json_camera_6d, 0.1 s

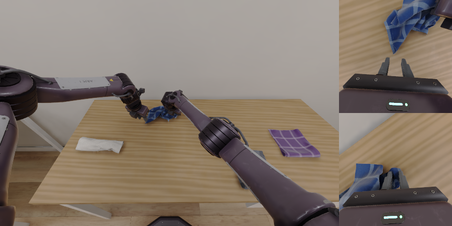R 48 0 850, 25 33 91, 85 38 -37, 18. L -154 30 732, 11 51 85, 90 31 -30, 33. Base. Head 0 45. Camera 1444, 0 -70 -71
{"right": {"position": [0.048, 0.000, 0.850], "rotation": [0.472, -0.861, 0.189, 0.847, 0.383, -0.370], "gripper": 0.018}, "left": {"position": [-0.154, 0.030, 0.732], "rotation": [0.419, -0.801, 0.428, 0.901, 0.309, -0.304], "gripper": 0.033}, "base": [0.000, 0.000, 0.000], "head": [-0.002, 0.786]}

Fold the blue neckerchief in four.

{"right": {"position": [0.050, 0.006, 0.853], "rotation": [0.466, -0.863, 0.195, 0.848, 0.373, -0.377], "gripper": 0.014}, "left": {"position": [-0.154, 0.030, 0.733], "rotation": [0.419, -0.800, 0.429, 0.901, 0.309, -0.304], "gripper": 0.033}, "base": [0.000, 0.000, 0.000], "head": [-0.001, 0.786]}
